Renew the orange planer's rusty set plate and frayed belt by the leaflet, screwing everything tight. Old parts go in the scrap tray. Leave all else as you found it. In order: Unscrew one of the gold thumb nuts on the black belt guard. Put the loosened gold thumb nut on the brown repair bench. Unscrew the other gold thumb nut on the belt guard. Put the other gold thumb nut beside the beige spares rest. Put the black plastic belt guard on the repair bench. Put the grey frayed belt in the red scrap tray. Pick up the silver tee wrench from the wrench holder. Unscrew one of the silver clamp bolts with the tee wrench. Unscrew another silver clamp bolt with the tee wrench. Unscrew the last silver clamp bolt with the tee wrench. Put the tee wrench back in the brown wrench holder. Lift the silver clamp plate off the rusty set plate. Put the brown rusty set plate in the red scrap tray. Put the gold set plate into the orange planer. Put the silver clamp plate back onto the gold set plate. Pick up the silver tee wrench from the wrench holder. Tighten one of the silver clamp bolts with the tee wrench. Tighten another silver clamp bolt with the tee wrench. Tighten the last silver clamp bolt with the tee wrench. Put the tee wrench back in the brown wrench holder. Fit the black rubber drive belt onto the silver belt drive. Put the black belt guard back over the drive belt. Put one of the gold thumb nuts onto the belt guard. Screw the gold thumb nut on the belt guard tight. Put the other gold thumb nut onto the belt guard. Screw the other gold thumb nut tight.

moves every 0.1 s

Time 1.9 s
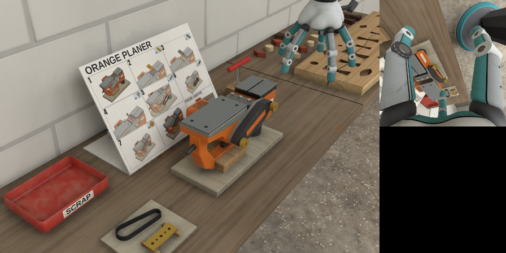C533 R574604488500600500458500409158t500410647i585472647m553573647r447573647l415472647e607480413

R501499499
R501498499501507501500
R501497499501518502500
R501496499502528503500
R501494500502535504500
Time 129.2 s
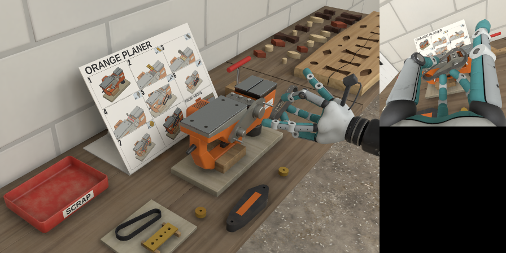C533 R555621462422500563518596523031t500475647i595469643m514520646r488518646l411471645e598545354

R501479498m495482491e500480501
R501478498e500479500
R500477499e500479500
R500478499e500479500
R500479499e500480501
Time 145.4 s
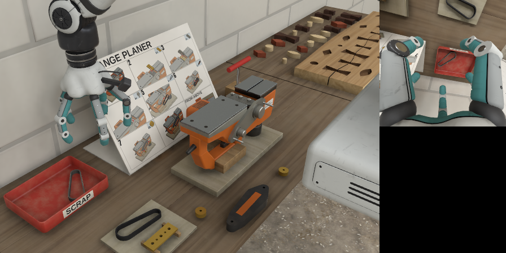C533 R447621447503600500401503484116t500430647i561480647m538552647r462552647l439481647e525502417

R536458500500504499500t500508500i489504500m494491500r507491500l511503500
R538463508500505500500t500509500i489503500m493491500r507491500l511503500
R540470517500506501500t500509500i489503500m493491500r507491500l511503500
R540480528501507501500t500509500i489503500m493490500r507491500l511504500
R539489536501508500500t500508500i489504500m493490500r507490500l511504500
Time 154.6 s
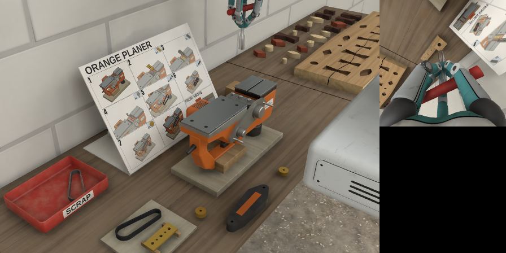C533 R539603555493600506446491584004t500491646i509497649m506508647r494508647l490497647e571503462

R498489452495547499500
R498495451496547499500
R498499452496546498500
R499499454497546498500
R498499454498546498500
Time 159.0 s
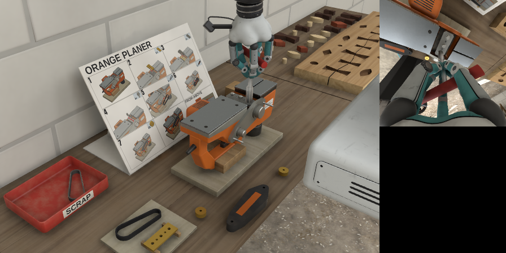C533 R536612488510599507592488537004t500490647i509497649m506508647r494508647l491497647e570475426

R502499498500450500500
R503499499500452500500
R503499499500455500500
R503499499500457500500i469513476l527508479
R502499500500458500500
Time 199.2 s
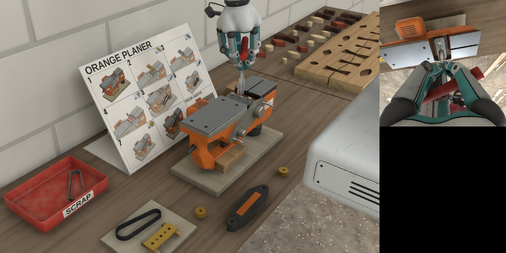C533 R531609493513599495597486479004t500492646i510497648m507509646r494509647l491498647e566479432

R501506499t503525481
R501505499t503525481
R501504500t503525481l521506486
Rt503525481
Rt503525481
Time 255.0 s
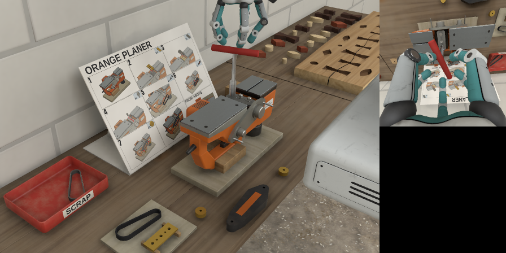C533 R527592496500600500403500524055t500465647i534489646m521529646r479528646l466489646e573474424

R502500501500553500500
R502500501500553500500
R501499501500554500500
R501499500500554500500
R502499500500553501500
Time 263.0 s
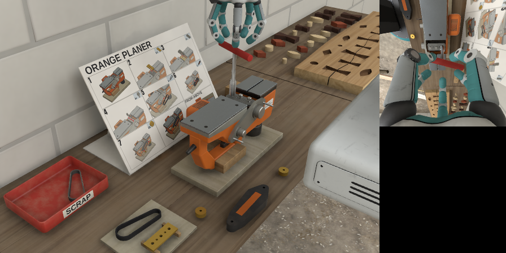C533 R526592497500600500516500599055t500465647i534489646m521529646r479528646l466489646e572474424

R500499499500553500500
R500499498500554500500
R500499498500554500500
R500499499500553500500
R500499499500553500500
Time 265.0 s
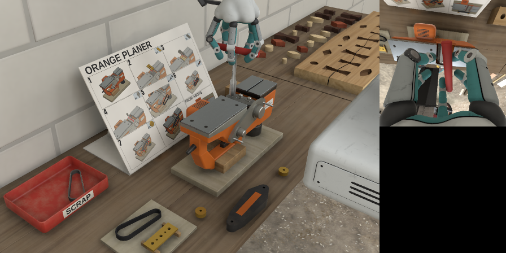C533 R527603494500600500599500515055t500465647i534489646m521529646r479528646l466489646e570476428

R505499500500447500500
R505499501500447500500
R504499502500447501500
R504499502500447501500
R504499503500447500500
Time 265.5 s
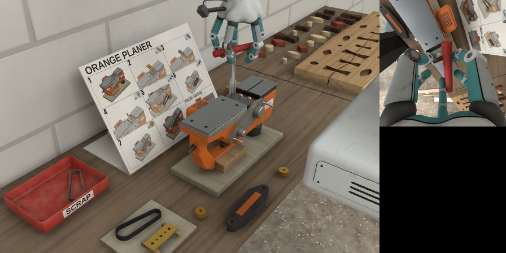C533 R528603495499600500551501586055t500465647i534489646m521529646r479528646l466489646e571476428

R503499503501447500500
R502499503501446500500
R502499503500446500500
R501499504500447500500
R499499504500447500500
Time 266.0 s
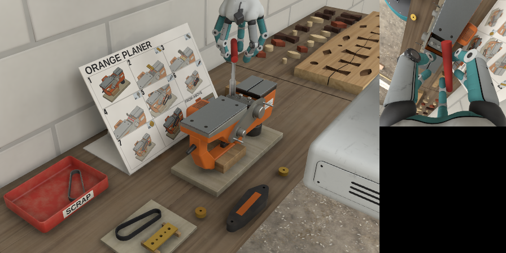C533 R529602497500600500456500590055t500465647i534489646m521529646r479528646l466489646e571476429

R499499503500447500500
R498499502500447500500
R498499502500447500500
R498499501501447500500
R498499500501447500500
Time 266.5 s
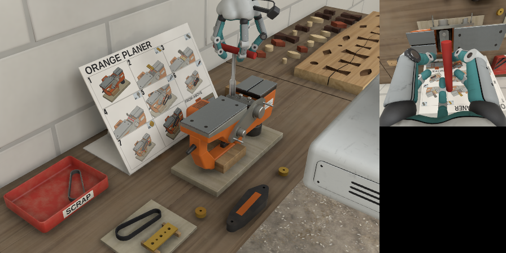C533 R528602499500600500400500504055t500465647i534489646m521529646r479528646l466489646e570477430

R497499499500447500500
R497500499500447500500
R497500499500447500500
R497499498500447500500
R498498497500447500500
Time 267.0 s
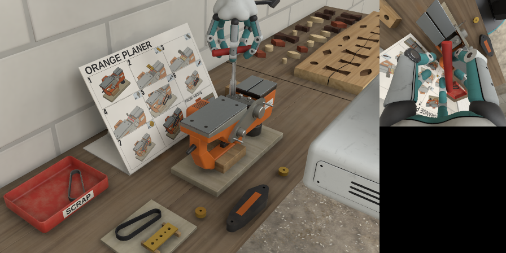C533 R525602498500600500442500419055t500465647i534489646m521529646r479528646l466489646e569478430

R499499496501447501500
R499499496500447501500
R500499496500450500500
R500499496500455500500
R501499497500472500500
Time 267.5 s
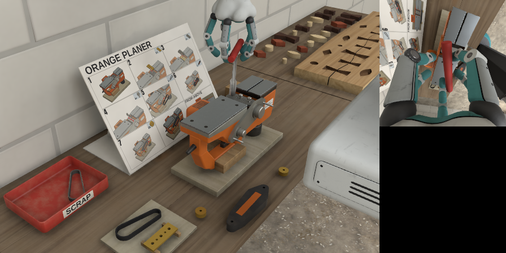C533 R525602497500600500530500405055t500465647i534489646m521529646r479528646l466489646e569477429

hold
hold
hold
R501481500
R501465500500501500500
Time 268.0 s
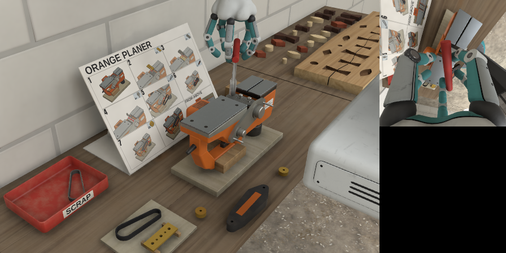C533 R525600496500600500538499408055t500465647i534489646m521529646r479528646l466489646e570476428

R501470499500510500500
R501487499500522500500
R500496501500535499500
R500499501500546499500
R500500500500551499500
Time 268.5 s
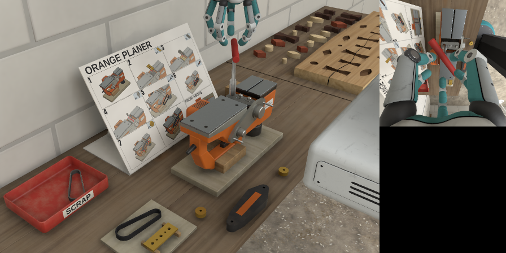C533 R524592497501600500490500400055t500465647i534489646m521529646r479528646l466489646e571474425

R501499499501551499500
R501499499501551498500
R501499500501552498500
R501500500501552499500
R501500500501551499500
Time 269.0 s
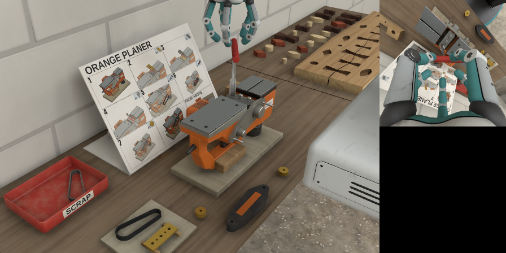C533 R524592497503600500413503450055t500465647i534489646m521529646r479528646l466489646e571475425

R501499500502551499500
R500499500502552498500
R500499499502552499500
R501500500502551499500
R501500500503551498500
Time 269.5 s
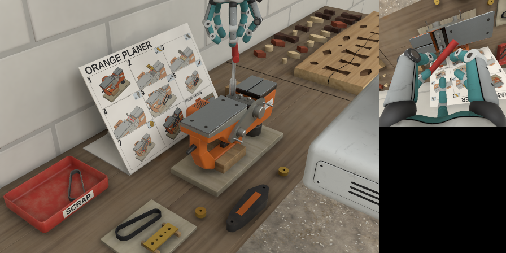C533 R524592497505600499409505542055t500465647i534489646m521529646r479528646l466489646e570475426

R501499500503551498500
R500499499503551499500
R501499499503552499500
R501500500503552498500
R501500500504551498500
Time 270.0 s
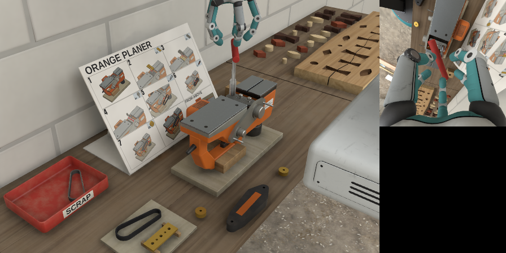C533 R524592497508600499482503598055t500465647i534489646m521529646r479528646l466489646e569476426

R500499500504551499500
R500498500505551499500
R501499500505551498500
R501500500505551498500
R501500500505552499500
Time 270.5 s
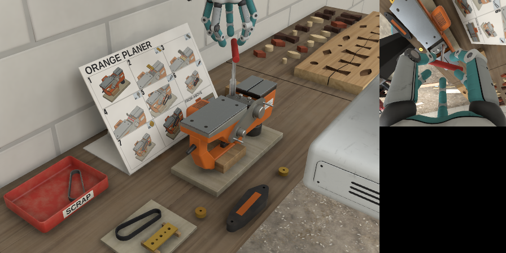C533 R524592497510600499562495578055t500465647i534489646m521529646r479528646l466489646e568476427

R501499500505552499500
R501499499505551498500
R501499499505551498500
R501506499504538499500
R503517500502517499500
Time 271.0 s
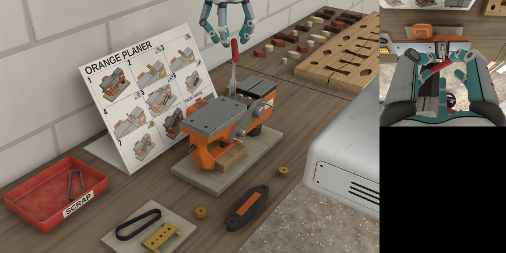C533 R524592497511599498599489496055t500465647i534489646m521529646r479528646l466489646e567477428

R505527499
R506532499500500500500
R507531499
R507526499
R505517499
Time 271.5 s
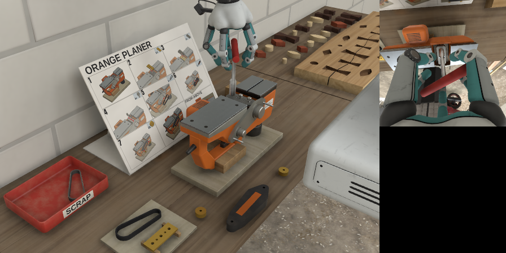C533 R526608497512599498599488488055t500465647i534489646m521529646r479528646l466489646e564481434

hold
R501500499
hold
hold
Rt500504500i497501500m498497500r502497500l503501500
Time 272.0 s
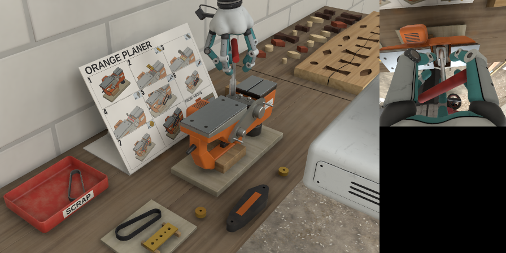C533 R527610496512599498599488488055t500465647i534489646m521529646r479528646l466489646e563482434

Rt500505500i496501500m497496500r503496500l504501500
Rt500505500i496501500
Rt500505500i496501500m497496500r503496500l504501500
Rt500505500i496501500m497496500r503496500l504502500
Rt500505500i496501500m497496500r503496500l504502500
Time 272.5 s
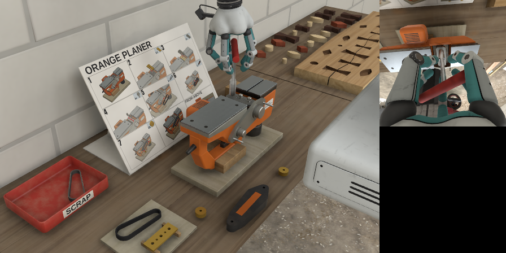C533 R527610496512599498599488488040t500473647i528491646m516523647r484523647l472491646e563482434

Rt500505500i496501500m497496500r503496500l504502500
Rt500505500i496502500m497496500r503496500l504501500
Rt500505500i496502500m497496500r503496500l504501500
Rt500505500i495502500m497496500r503496500l504501500
Rt500505500i495501500m497496500r503496500l504501500
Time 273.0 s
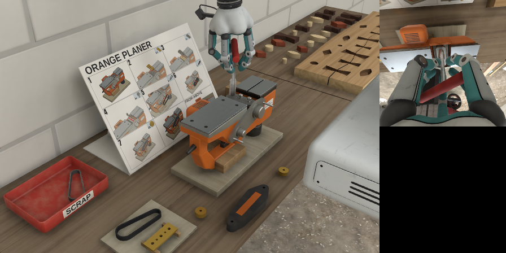C533 R527610496512599498599488488025t500481647i522493647m512517647r488517647l478493647e563482434

Rt500505500i495501500m497496500r503496500l505501500
Rt500505500i495501500m497496500r503496500l505501500
Rt500505500i495502500m497495500r503496500l505502500
Rt500505500i495502500m497495500r503496500l505502500
Rt500505500i495502500m497495500r503495500l505502500
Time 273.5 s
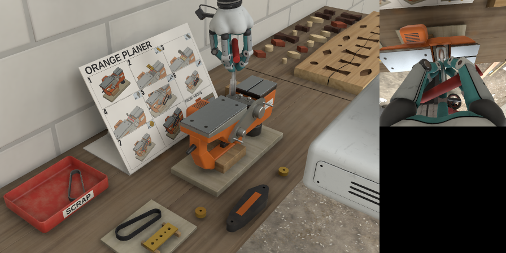C533 R527610496512599498599488488011t500488647i515495647m508511647r492511647l484495647e563482434

Rt500505500i495502500m496495500r503495500l505502500
Rt500501500i494502500m496495500r504495500l505502500
Rt500500499i494502500m499499499r501499499l506502500
R501500500i493502499l507502499
Ri491503501l508503501
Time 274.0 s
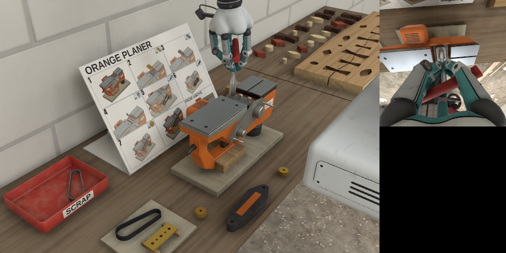C533 R527610497512599498599488488009t500489647i511496649m508510648r492510648l489497648e563482434

Rt500506497i489504497m494492495r506492495l510503497
Rt500513492i480507484m487482487r513483487l519506485
Rt500520487i470510472m481474478r518475478l529509474
Rt500520486i469511470m481473476r519474476l530510472
Ri470510474m481474476r519475477l529510475
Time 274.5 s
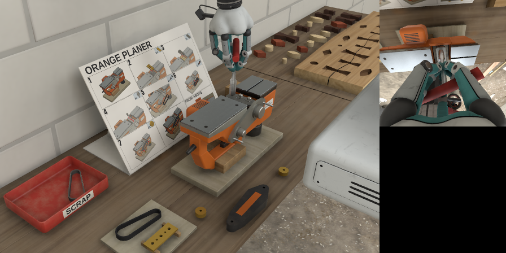C533 R527611497512599498599488488004t500491646i509497648m506508647r493508647l491496647e563482434

Rl528511476
Ri471510476l528511477
hold
R501499499500488500500
R501499499501470500500i472509477r520475476l527511477
R501498498501456500500
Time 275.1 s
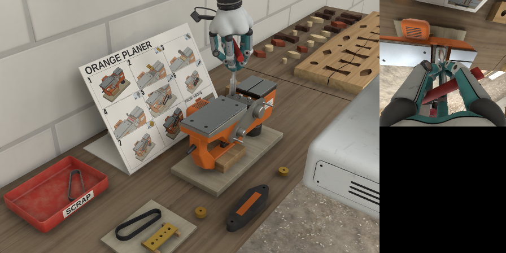C533 R527611497512599502598488517004t500492645i509497648m506508647r493508647l491496647e564481433

R501498498500448500500
R501499499500447500500
R502499500500448500500
R502499499500450500500t500520486i472509478m480474475l527511478
R502498499500452501500
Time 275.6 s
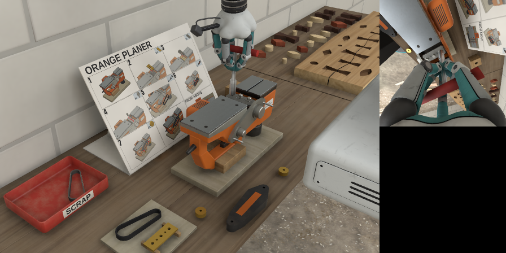C533 R527610496505599511543488589004t500491645i509497648m506508647r493508647l491496647e566478430

R502498499500453500500
R503499500500454500500
R502499500500456500500r520475475l526512478
R502499500500457500500i473509479m480474474l526512479
R502499499500457500500
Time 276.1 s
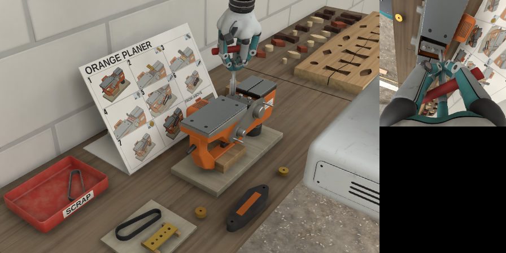C533 R527610496495599511464488592004t500492645i509497648m506508647r493508647l491497647e569477428

R502498500500458500500
R501498500500464500500
R501499500500471500500i474508480r521474475l526511479
R502499500500475500500
R502498500500476500500
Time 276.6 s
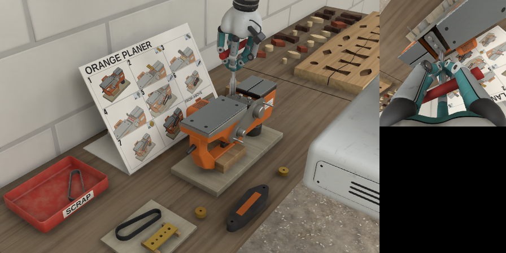C533 R527610497490599507419488557004t500491646i509497648m506508647r494508647l491497647e571477429

R501498500500477500500
R501498500500477500500t500521485m479473473r521474474l525511480
R501498500500477500500
R501498500501476500500
R501498500501476500500i475508481
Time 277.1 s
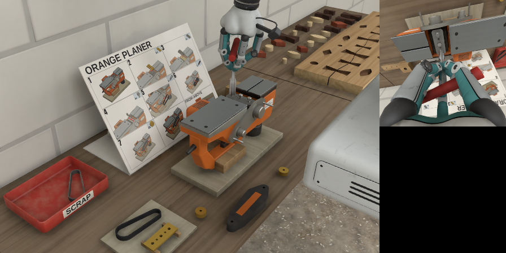C533 R527610497488599502402488517004t500491646i509497648m506508647r494508647l491497647e571477431

R501498500500477500500
R501498500500477500500
R501498500500476500500
R501499500500476500500i475508482m478473472r521474473l524510481
R501499500500477500500
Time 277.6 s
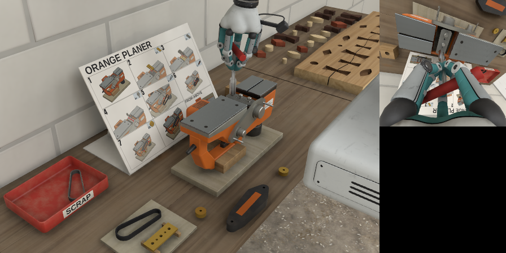C533 R527610497488599497404488474004t500491646i509496648m506508647r494508647l491497647e570478433

R501499500500477501500
R501498500500477501500
R501498500500477500500
R501499499500477500500
R501499499500485500500
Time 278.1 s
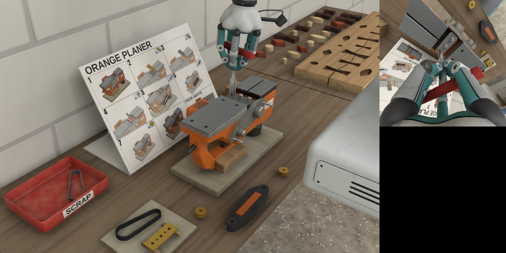C533 R527610497490599492423487437004t500491646i509496648m506508647r494508647l491497647e570480435

R501499500501494500500i476508482m478472471r522474472l524510482
hold
R501498499500500500500
Rt500522484i477508483l523510482
hold
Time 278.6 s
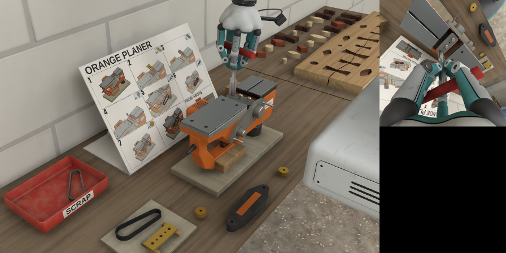C533 R527610497490599492425488435004t500491646i509496648m506508647r494508647l491497647e569480435

R501494499
R501487500
R501477502500501500500
R502468506500504500500
R505472521500513499500m478472470r522473472l523509483
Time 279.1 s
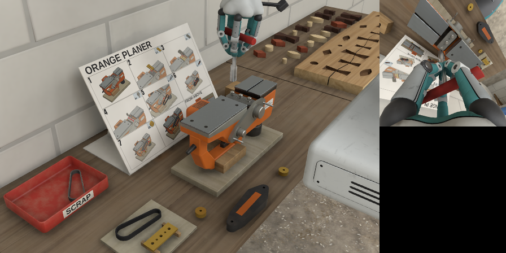C533 R527601498490599492423488437004t500491646i509496648m506508647r494508647l491497647e572477431

R509484539500524498500
R510495551500530498500
R511499554501532499500
R511500552501532499500
R511499551501531500500
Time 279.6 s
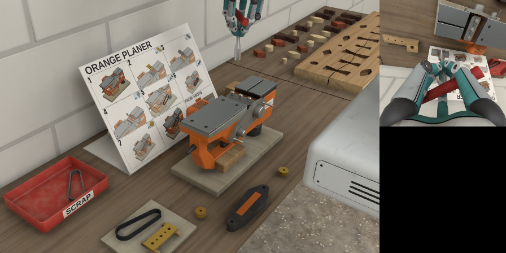C533 R532598526491600498401490490004t500491646i509496648m506508647r494508647l491497647e572484443

R511499551501531500500i477509484m478471470r522473471l522509484
R510499552501532500500
R510501551501532501500
R510505551501531501500
R509515546502528501500t500523483i477509483m478471469r522473470l522508484
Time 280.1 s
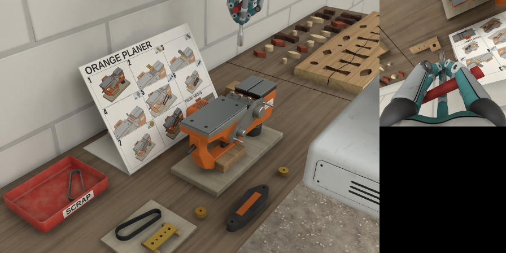C533 R537600554491599504412490546004t500491646i509496648m506508647r494508647l491497647e571499459

R508528538502524502500
R505540525501516502500
R502547513501508501500
R501550504501503500500
R500549499
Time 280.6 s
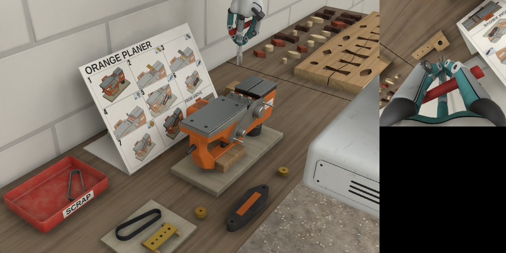C533 R539623565490599507423488563003t500491646i509496648m506508647r494508646l491496647e571517470

R500539498
R500525498m477471468l521508485
R500511498
hold
R500499498
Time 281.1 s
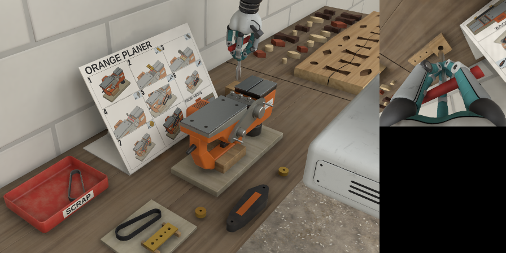C533 R539634565490599507423488563003t500491646i509496648m506508647r494508646l491496647e570524473

hold
Rt500524482m477470467r523472469
hold
hold
R500497498
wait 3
R500504498500502500500
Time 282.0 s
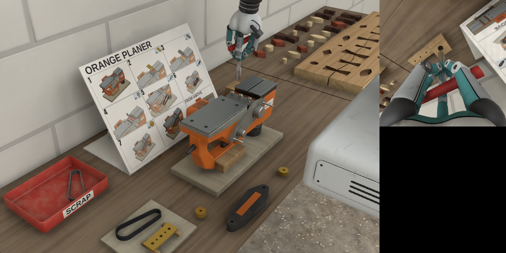C533 R539633564490599507423488563003t500491646i509496648m506508647r494508646l491496647e570523473

R500509497500503501500
R500513497500503501500l522507485
R501513497
R501510498501501500500
R501506499
